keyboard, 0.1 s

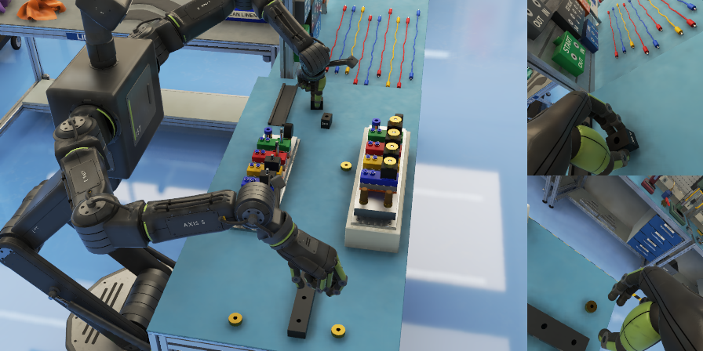R 66 989 921, 1 100 0, 98 -1 -21, 41, tips 15 19 124, 24 74 125, 6 75 125, -10 40 66, -22 39 59. L 119 1094 1744, 1 100 2, 1 2 -100, 22, tips 15 -25 125, 24 -61 126, 6 -62 126, -10 -40 66, -21 -39 60. Base. Camera 1122, -2 62 79, 100 3 0

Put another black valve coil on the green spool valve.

R> x1 L> x16 thumb 0 1 -1 index 0 2 -1 middle 0 1 -1
